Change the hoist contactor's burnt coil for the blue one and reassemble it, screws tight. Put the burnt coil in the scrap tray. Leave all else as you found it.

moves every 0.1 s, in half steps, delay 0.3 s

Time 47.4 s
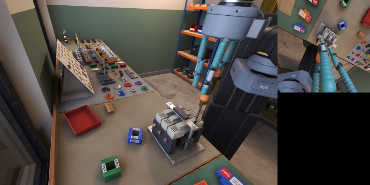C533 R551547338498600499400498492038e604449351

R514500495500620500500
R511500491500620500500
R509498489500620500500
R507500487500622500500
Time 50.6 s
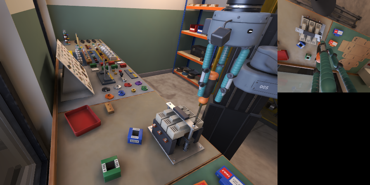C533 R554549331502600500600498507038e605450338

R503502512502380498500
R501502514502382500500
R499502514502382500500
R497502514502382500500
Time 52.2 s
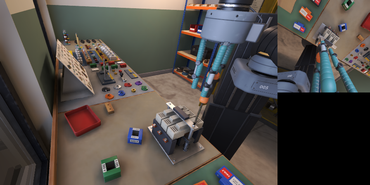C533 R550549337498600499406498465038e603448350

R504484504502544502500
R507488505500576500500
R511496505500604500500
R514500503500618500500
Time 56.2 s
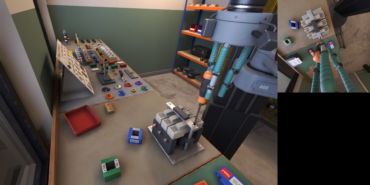C533 R556549334501600501561499580036e607449340

R497500508500428498500
hold
R500500500
R500500498500500500500
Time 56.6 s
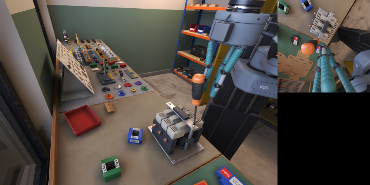C533 R555550336500600502483498598020e607449342

R500500500
hold
hold
R500486500
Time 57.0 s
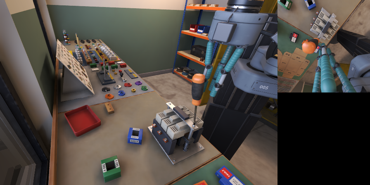C533 R555550336500600502478498598020e607449343

R502466500500500500506
R504440502
R504422504500504500517
R496424500504526498500
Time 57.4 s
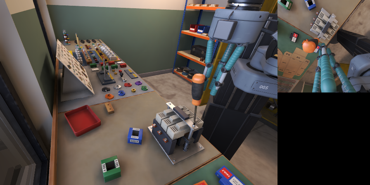C533 R555548336500600502479498598020e608449343

R484440495507554493513
R473462488509574491500
R468480485509584491512
R468494483509588491500
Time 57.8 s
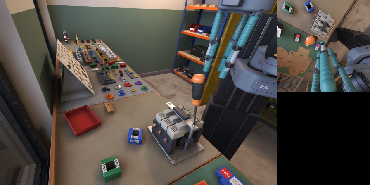C533 R555532337500600503491497600038e613449344

R468502483509590491512
R466508481511588493500
R466508481512586495500
R472508484512574495500
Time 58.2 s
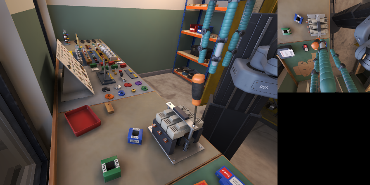C533 R549528334511599507550489586054e600449341

R481504488510556495500
R489502493506532497500
R496502498502512500500
R500500500
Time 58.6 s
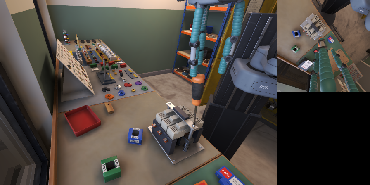C533 R543530330520598507588479543060e586453338

hold
hold
hold
hold
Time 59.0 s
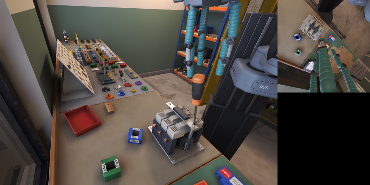C533 R542530329522597507591477534060e583454337

R500500498
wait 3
R506512501
R512526503500502500497
R514544505498502498500
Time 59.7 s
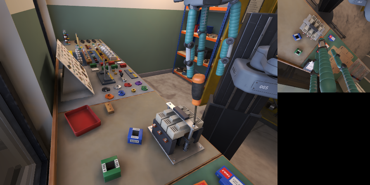C533 R541530329522597506591478534060e583454337

R516556505498500498496
R514560505
R514560503
R512548501
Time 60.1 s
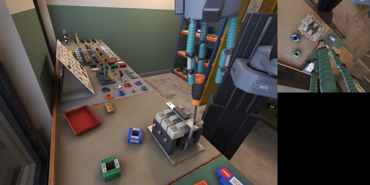C533 R544537330523597505591477534056e584454337

R508534501
R504518502
hold
hold
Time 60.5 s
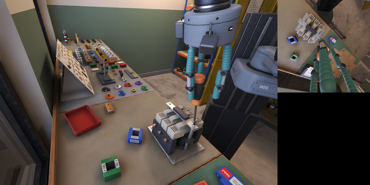C533 R547548330523597506591477534056e584455336

R500498500500500500497
R500500500
hold
R500500500500500500467
hold
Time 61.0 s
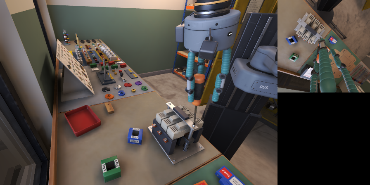C533 R547550331523597505591477534056e584456335

hold
hold
hold
hold
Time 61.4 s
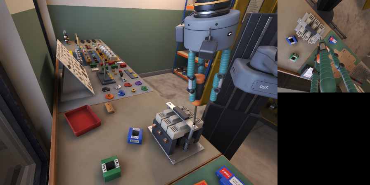C533 R547550331523597505591477534042e584456335

hold
hold
R506500501498500504500
R512498503499500508500
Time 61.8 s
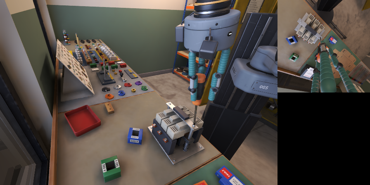C533 R547550331522597505591477534037e584456335

R518498504497500514500
R523498506495500516500
R525500506495500516500
R522500504495500516500
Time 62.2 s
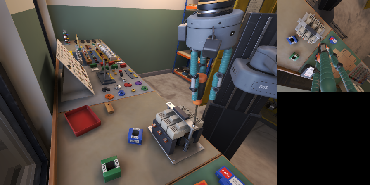C533 R548550331519598505592480534037e588454336

R518502504497500512500
R514504503499500508500
hold
hold
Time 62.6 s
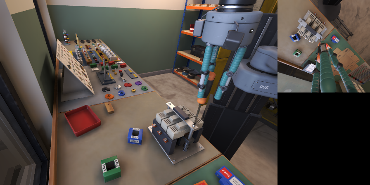C533 R553549332505600501594495534037e602451337

hold
R502504504500450498500
R503504508502402498500
R503504510502378498500
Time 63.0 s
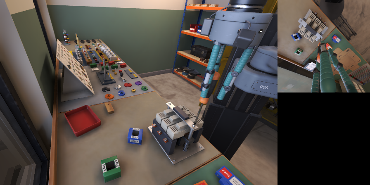C533 R555549333501600500594499534037e607450337

R499502510502372498500
R499502510502376498500
R499502510502376498500
R499502508502374496500
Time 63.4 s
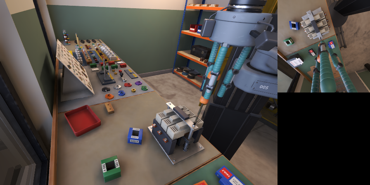C533 R555549334500600501562499579037e607449338

R495502509502374498500
R491502509502374498500
R491502507502376498500
R490502503502376498500e486500503
